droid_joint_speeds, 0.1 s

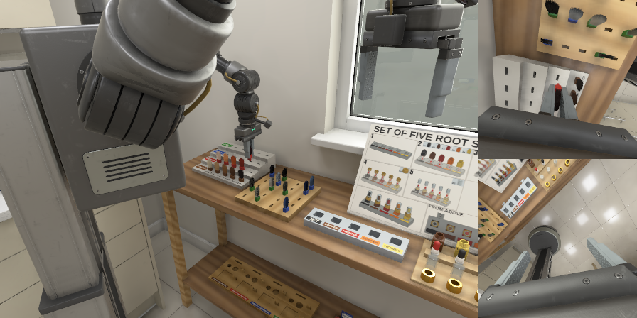R joints -30 140 50 117 -74 40 157, 430 -324 472, 0 0 -100, 0 -100 0, 110. L joints 94 46 -123 103 -60 -4 -97, 485 356 115, 1 0 -100, -89 -45 -1, 11. Torso joints 826. Base. Camera 53 -639 584, 33 85 -41, 92 -38 -6

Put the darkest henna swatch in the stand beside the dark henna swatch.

[0.01, -0.01, 0.00, 0.02, 0.00, 0.00, 0.01, 0.00, -0.28, -0.06, -0.02, -0.19, 0.21, -0.13, -0.12, 1.00, 0.001, 0.000, 0.000, 0.00]
